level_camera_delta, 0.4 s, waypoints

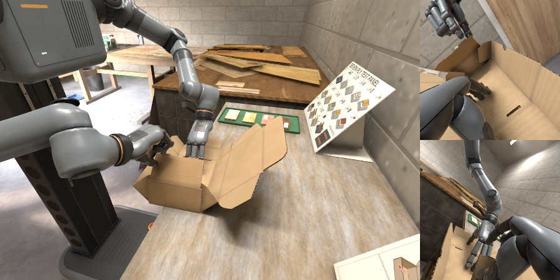R -134 321 443, 27 87 42, 47 -50 73, 28, tips 17 17 124, 26 77 125, 6 44 75, -13 40 67. L -48 437 574, 1 100 -3, 24 3 97, 96, tips 17 10 122, 29 -106 123, 6 -107 125, -18 -107 121. Base. Camera 454, 0 53 85, 100 0 0

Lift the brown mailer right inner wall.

R490486455500500500501t500500500i500500500m500500499r500500500 L499508503502500501500t500498500i500500500m500504501
